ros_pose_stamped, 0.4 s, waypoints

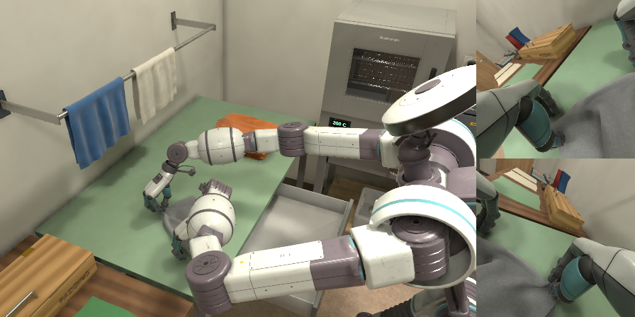R 954 -15 842, 1 1 -100, 47 88 2, 0, tips 20 40 153, 31 59 154, 7 60 154. L 747 96 824, -2 -2 -100, -49 -87 3, 45, tips 21 -25 153, 30 -91 155, 6 -90 155. Base. Camera 171 953 1938, 34 -75 -57, -91 -42 1
right_pose: {position: {x: 0.9539, y: -0.0152, z: 0.8418}, orientation: {x: 0.241, y: 0.970, z: 0.009, w: 0.005}}
right_gripper: {position: 0.0000}
right_thumb: {thumb_x: 0.0205, thumb_y: 0.0396, thumb_z: 0.1534}
right_index: {index_x: 0.0314, index_y: 0.0588, index_z: 0.1537}
right_middle: {middle_x: 0.0072, middle_y: 0.0595, middle_z: 0.1538}
left_pose: {position: {x: 0.7473, y: 0.0959, z: 0.8240}, orientation: {x: 0.967, y: -0.255, z: -0.006, w: 0.013}}
left_gripper: {position: 0.0448}
left_thumb: {thumb_x: 0.0208, thumb_y: -0.0253, thumb_z: 0.1531}
left_index: {index_x: 0.0296, index_y: -0.0906, index_z: 0.1546}
left_middle: {middle_x: 0.0056, middle_y: -0.0904, middle_z: 0.1550}
base: {forward: 0.0000, left: 0.0000, turn_left: 0.000}

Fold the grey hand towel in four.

right_pose: {position: {x: 0.9533, y: -0.0159, z: 0.8419}, orientation: {x: 0.242, y: 0.970, z: 0.009, w: 0.003}}
right_thumb: {thumb_x: 0.0245, thumb_y: 0.0727, thumb_z: 0.1412}
right_index: {index_x: 0.0279, index_y: 0.0405, index_z: 0.1454}
right_middle: {middle_x: 0.0065, middle_y: 0.0512, middle_z: 0.1493}
left_pose: {position: {x: 0.7479, y: 0.0959, z: 0.8206}, orientation: {x: 0.966, y: -0.258, z: -0.006, w: 0.015}}
left_gripper: {position: 0.0422}
left_thumb: {thumb_x: 0.0224, thumb_y: -0.0270, thumb_z: 0.1529}
left_index: {index_x: 0.0296, index_y: -0.0886, index_z: 0.1546}
left_middle: {middle_x: 0.0056, middle_y: -0.0874, middle_z: 0.1540}
base: {forward: -0.0006, left: -0.0001, turn_left: 0.000}
